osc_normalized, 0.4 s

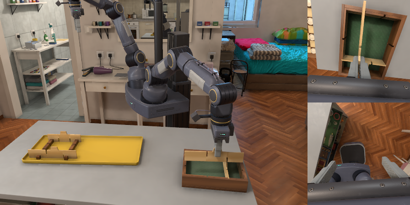R 419 -148 464, 0 0 -100, 0 -100 0, 110. L 72 811 117, 0 0 -100, -44 -90 0, 3. Base. Camera 551 1450 634, -32 -86 -38, -93 36 -2

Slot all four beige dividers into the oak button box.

[0.002, -0.002, -0.001, 0.000, 0.000, 0.000, -1.00, -0.013, 0.009, -0.028, 0.001, 0.004, -0.065, 1.00, 0.000, 0.000, 0.000]
